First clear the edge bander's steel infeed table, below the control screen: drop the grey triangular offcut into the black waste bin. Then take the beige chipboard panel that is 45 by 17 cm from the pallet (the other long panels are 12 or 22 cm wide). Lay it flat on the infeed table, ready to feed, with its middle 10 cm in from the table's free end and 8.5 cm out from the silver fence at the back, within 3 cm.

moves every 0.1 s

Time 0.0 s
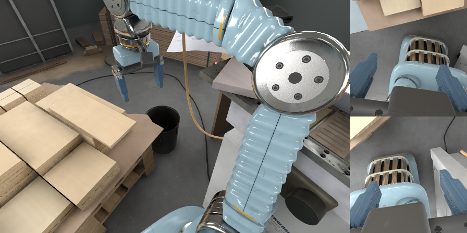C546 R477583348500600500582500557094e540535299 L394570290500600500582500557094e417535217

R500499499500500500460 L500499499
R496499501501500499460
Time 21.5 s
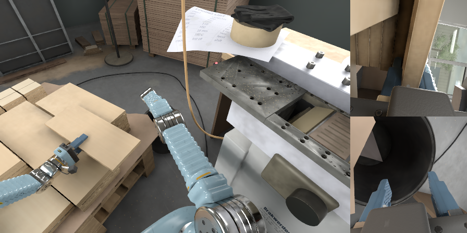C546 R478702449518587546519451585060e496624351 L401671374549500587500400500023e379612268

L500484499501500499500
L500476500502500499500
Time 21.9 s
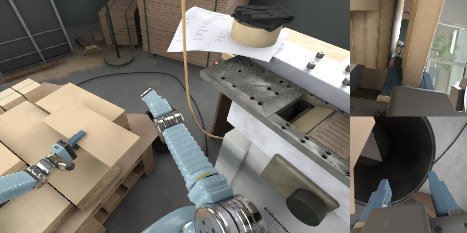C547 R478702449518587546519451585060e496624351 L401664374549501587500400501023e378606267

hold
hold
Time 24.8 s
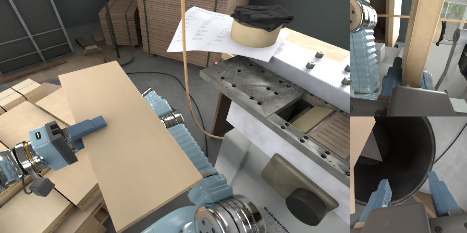C546 R478702449518587546519451585060e496625351 L462581316581502558505400497023e414536214

L544469473
L544470473501502499500
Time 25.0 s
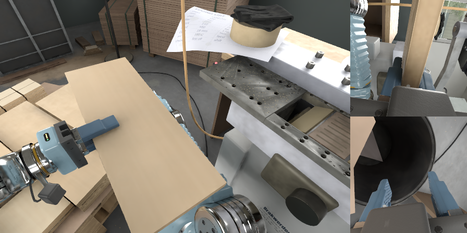C546 R478702449518587546519451585060e495625351 L471576311581502558505400497023e420534207

L545470472
L545471472501503498500
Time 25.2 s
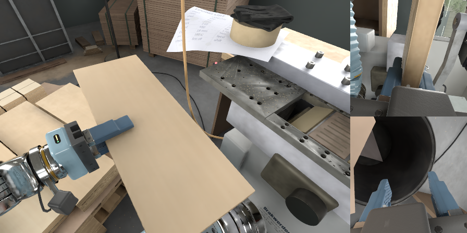C546 R478702449518587546519451585060e495625351 L480570305582503558506400497023e426533199

L546473470502504498500
L546475469501506497500
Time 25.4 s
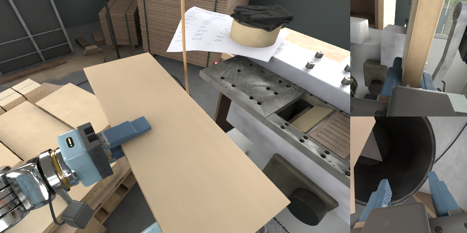C546 R478702449517587546519451585060e495625351 L490565300583502556505400498023e430534193

L545477469501508497500
L545481469500511497500
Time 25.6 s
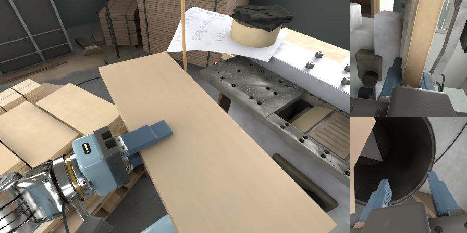C546 R478702449517587546519451585060e495625351 L499561294585502552503400498023e433535189

L546485470500513496500
L547490474500514496500
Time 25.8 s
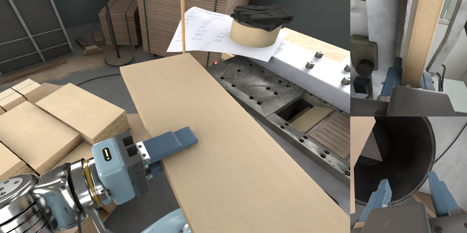C546 R478702449517587546519451585060e495625351 L509559288590501544502400499023e432535189

L546494481500514496500
L543498493500512497500
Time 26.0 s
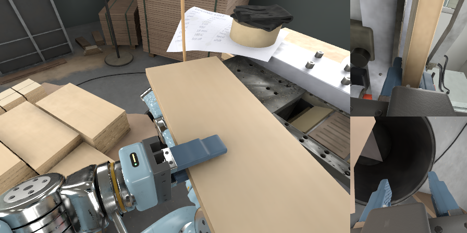C546 R478702449517587546519451585060e495625351 L516558284593500538500400499023e430534194

L537502506500509497500
L528503518
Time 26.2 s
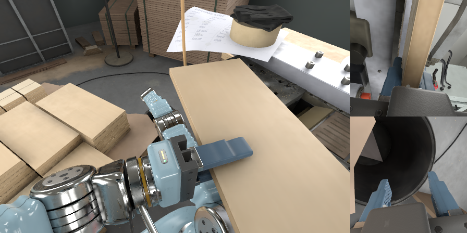C546 R478702449517587546519451585060e495625351 L525559284595500531500400500023e426532206

L518503526500500498500
L508501532500495499500
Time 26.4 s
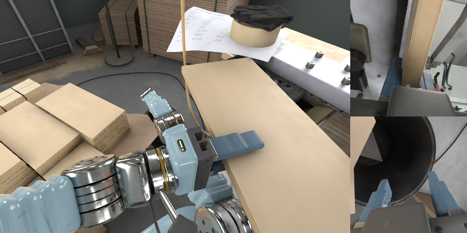C546 R478702449517587546519451585060e495625351 L531560289596499529499400500023e423533218

L502499535500492499500
L498497537501491498500
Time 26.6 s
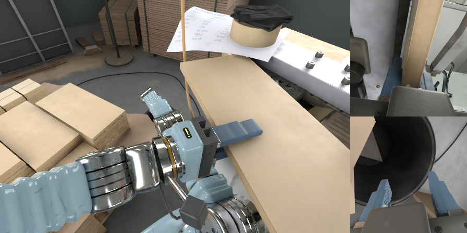C546 R478702449517587546519451585060e495625351 L532561296594500534500400501023e423533224

L496497537502492498500
L494497536501492499500
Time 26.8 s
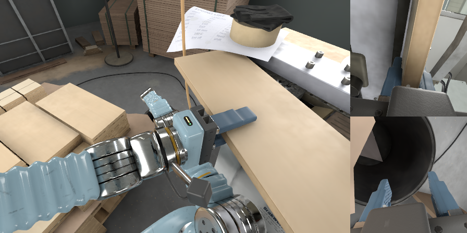C546 R478702449517587546519451585060e495625351 L532561303592500540499400500023e423534228

L494497535501492499500
L493497533502492499500
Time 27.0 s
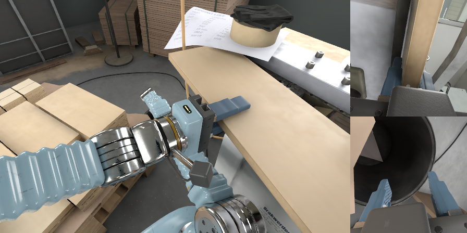C546 R478702449517587546519451585060e495625351 L531561309590500544500400500023e423534232

L494499532502493499500
L494500528501494499500
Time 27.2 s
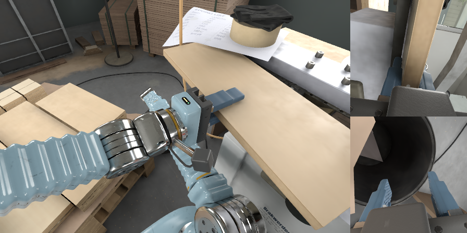C546 R478702449517587546519451585060e495625351 L530561317587500550501400500023e424535235

L495500522501496498500
L496500512
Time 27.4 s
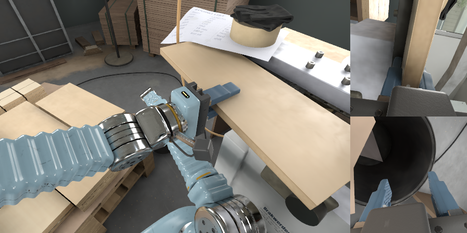C546 R478702449517587546519451585060e495625351 L529562321585500552500400500023e425535237

L497500505502498499500
hold
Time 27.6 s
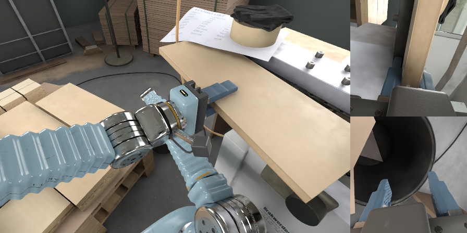C546 R478702449517587546519451585060e495625351 L529562323585499553500400500023e425536238

hold
L499499500501500500500
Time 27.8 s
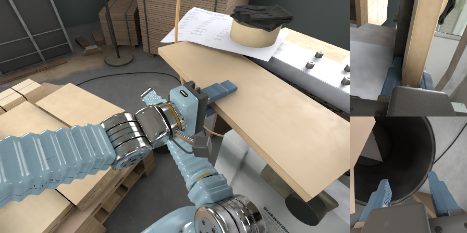C546 R478702449517587546519451585060e495625351 L529562323584499554499400499023e425536238

hold
hold
hold
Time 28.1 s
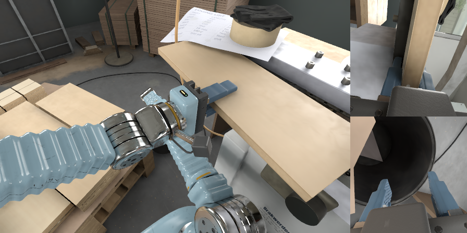C546 R478702449517587546519451585060e495625351 L529562323584499554500400499023e425536238

L500497499502500499500
hold
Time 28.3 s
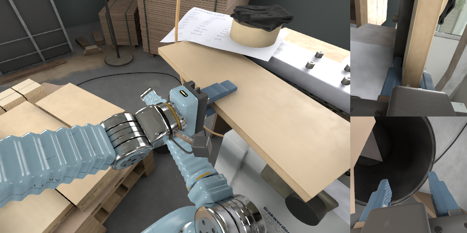C546 R478702449517587546519451585060e495625351 L529562323584499554499400499023e425536238

hold
L500497499501500500500
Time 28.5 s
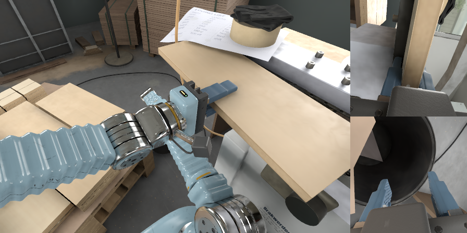C546 R478702449517587546519451585060e495625351 L529562323585499553499400499023e425536238

L500497499502500499500
L500497499502500499500
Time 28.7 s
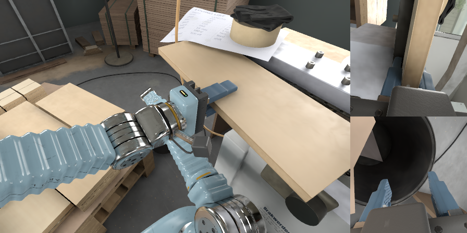C546 R478702449517587546519451585060e495625351 L529562323585498553499400499023e425536238

hold
hold
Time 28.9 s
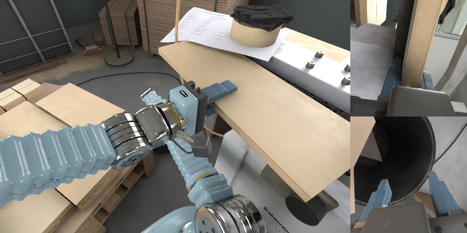C546 R478702449517587546519451585060e495625351 L529562323585499553499400499023e425536238

L500498498500500500516
hold
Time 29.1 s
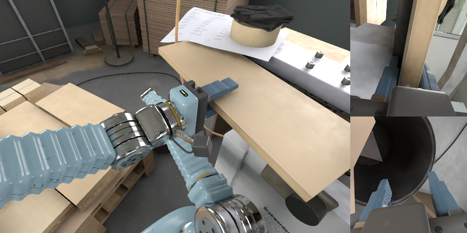C546 R478702449517587546519451585060e495625351 L529562323585499553499400499038e425536238

L499500499
hold
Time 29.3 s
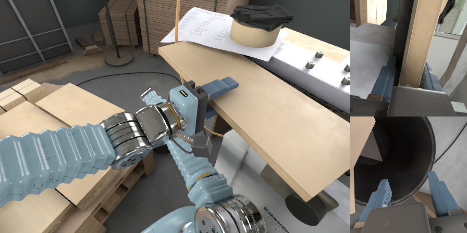C546 R478702449517587546519451585060e495625351 L529562323585499553499400499039e425536238

hold
L493500495499499501500
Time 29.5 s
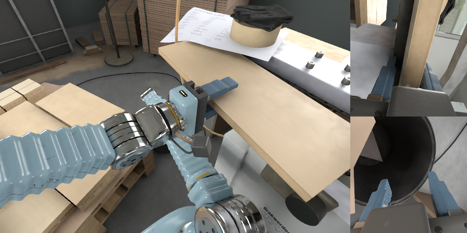C546 R478702449517587546519451585060e495625351 L528562323585499553499400499039e425536238

L484500490499498501500
L475498484500497501500
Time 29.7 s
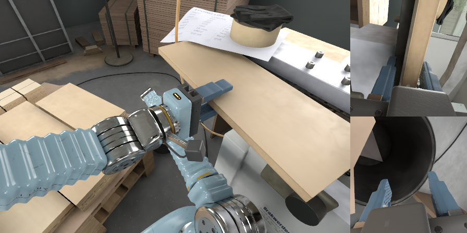C546 R478702449517587546519451585060e495625351 L524563320584500555500400500039e424535235

L471498481500497500500
L473498482500497500500
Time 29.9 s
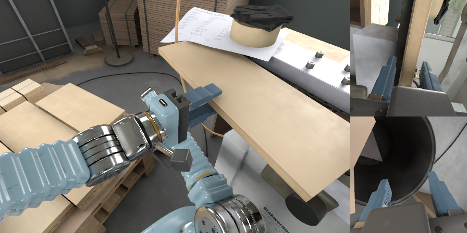C546 R478702449517587546519451585060e495625351 L520562318583500556500400500039e423534227

L479498486500498500500
L488498492
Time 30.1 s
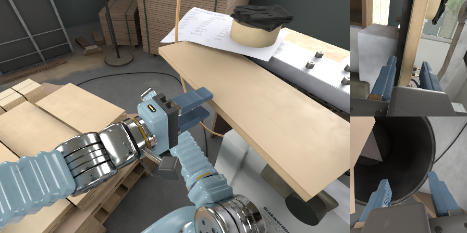C546 R478702449517587546519451585060e495625351 L514562314582500558500400500039e423533221

hold
hold
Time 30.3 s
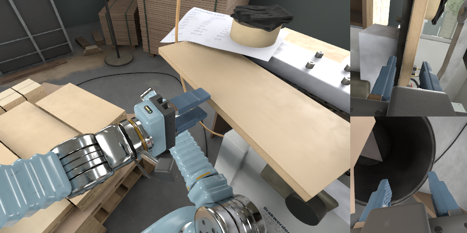C546 R478702449517587546519451585060e495625351 L514562314582500558500400500039e422533219

L500498499500500500462
hold
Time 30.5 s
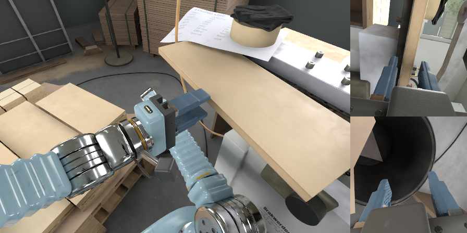C546 R478702449517587546519451585060e495625351 L514562314582500558500400500027e422533219

hold
hold
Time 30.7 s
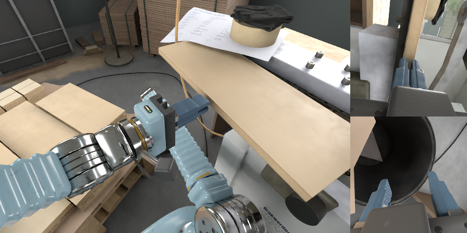C546 R478702449517587546519451585060e495625351 L514562314582500558500400500000e422533219

hold
hold
L501499499
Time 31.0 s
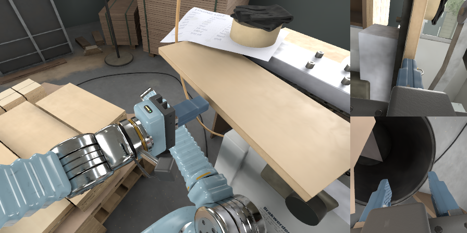C546 R478702449517587546519451585060e495625351 L514562314582500558500400500000e422533219

L505499501
L509498505
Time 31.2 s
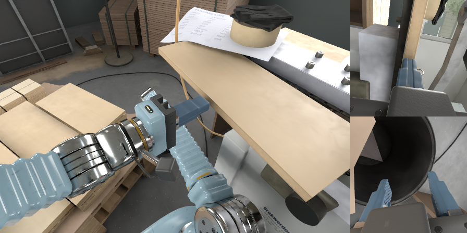C546 R478702449517587546519451585060e495625351 L514562314582500558500400500000e423533220

L513498508
L514499509500501500500
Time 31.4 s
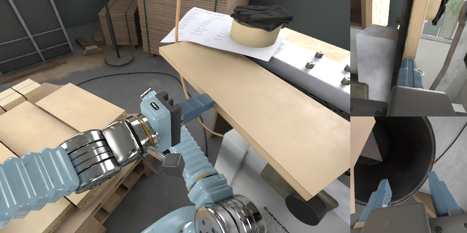C546 R478702449517587546519451585060e495625351 L517562316582500558500400500000e423533223

L516499508
L514499508
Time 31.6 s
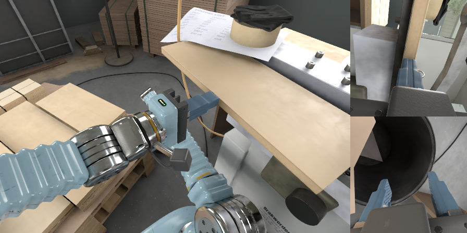C546 R478702449517587546519451585060e495625351 L520562318582500557500400500000e423534227

L513499507
L511499507
